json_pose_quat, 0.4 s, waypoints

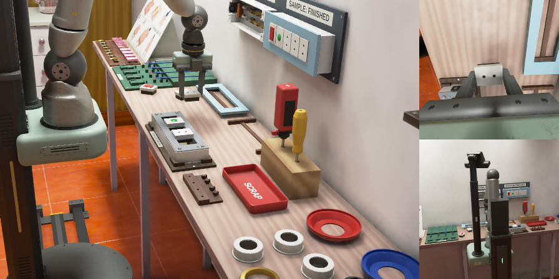R 403 -15 85, -2 4 -100, 100 2 -2, 49. Base. Camera -59 -1523 619, 30 86 -40, 95 -32 3
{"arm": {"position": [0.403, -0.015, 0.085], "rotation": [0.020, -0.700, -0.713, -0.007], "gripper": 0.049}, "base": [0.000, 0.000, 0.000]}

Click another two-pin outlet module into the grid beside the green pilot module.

{"arm": {"position": [0.343, -0.143, 0.097], "rotation": [0.045, -0.703, -0.709, -0.007], "gripper": 0.037}}
